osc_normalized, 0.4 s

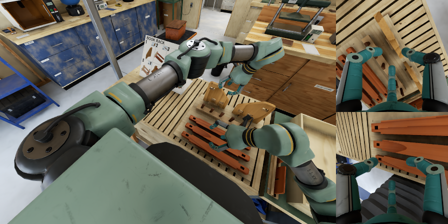R 388 -15 129, 15 51 -85, -42 -74 -52, 68, tips 0 -42 146, 36 21 146, -36 21 146. L 660 46 187, 18 26 -95, 98 -4 18, 48, tips 0 32 146, 28 -16 147, -27 -16 147. Base. Camera 88 40 613, 48 34 -81, 57 -82 0

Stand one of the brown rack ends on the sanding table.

[-0.054, -0.057, -0.125, -0.186, 0.227, -0.355, 0.04, 0.000, 0.000, 0.000, 0.000, 0.000, 0.000, 0.000, 0.000, 0.000, 0.000, 0.000, 0.000, 0.000, 0.000, 0.000, 0.32, 0.000, 0.000, 0.000, 0.000, 0.000, 0.000, 0.000, 0.000, 0.000, 0.000, 0.000, 0.000]
